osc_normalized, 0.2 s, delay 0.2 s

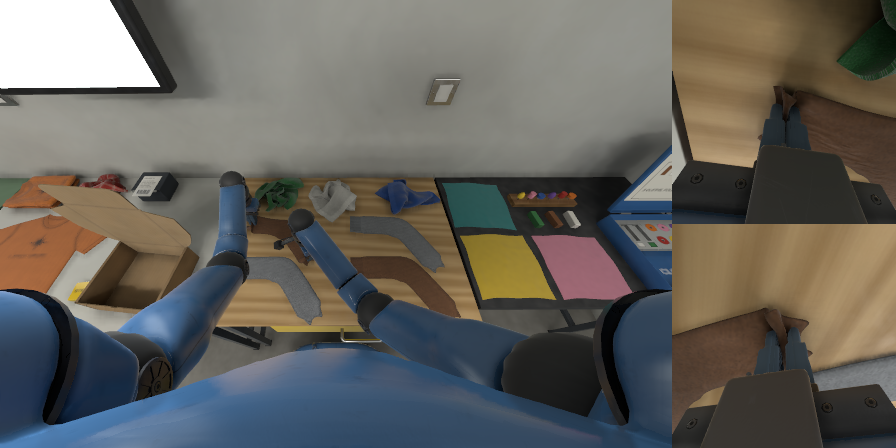R 470 100 814, 0 0 -100, -87 -49 0, 10. L 625 341 815, 0 1 -100, -3 -100 -1, 5. Base. Head 0 56. Camera 100 0 1572, 56 0 -83, 0 -100 0

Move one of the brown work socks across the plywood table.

[0.009, 0.003, 0.000, 0.000, 0.000, 0.000, 0.91, -0.001, -0.006, 0.000, 0.000, 0.000, 0.000, 0.85, 0.000, 0.000, 0.000, 0.000, 0.000]
